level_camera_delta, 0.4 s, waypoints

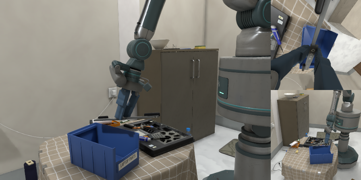R -62 225 720, -30 95 -10, -61 -27 -74, 20. Camera 420, 0 18 98, 100 3 0

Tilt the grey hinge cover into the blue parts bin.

R471504454504499501497
